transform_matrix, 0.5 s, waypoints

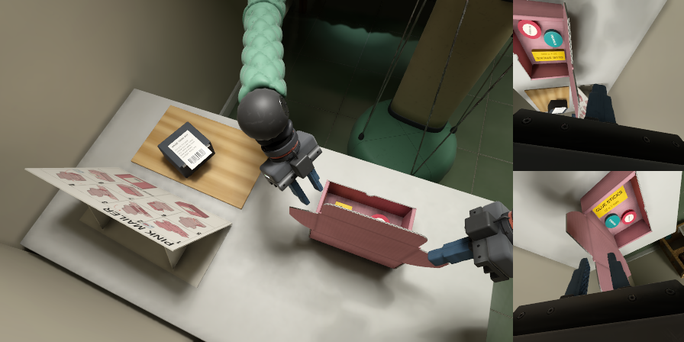R 860 -142 1047, 7 53 -84, -97 24 6, 30. L 871 108 1080, 40 -45 -80, 91 16 37, 0. Base. Camera 1110 -48 1671, -34 -31 -89, -54 84 -9
right matrix: -0.234 -0.969 0.075 0.860 -0.812 0.237 0.533 -0.142 -0.534 0.064 -0.843 1.047; gripper: 0.030
left matrix: 0.045 0.914 0.402 0.871 0.878 0.156 -0.452 0.108 -0.476 0.374 -0.796 1.080; gripper: 0.000
base: 0.000 0.000 0.000

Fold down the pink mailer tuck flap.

right matrix: 0.132 -0.985 -0.107 0.889 -0.774 -0.170 0.610 -0.159 -0.620 0.003 -0.785 1.026
left matrix: 0.045 0.915 0.402 0.871 0.877 0.156 -0.453 0.108 -0.478 0.373 -0.795 1.080
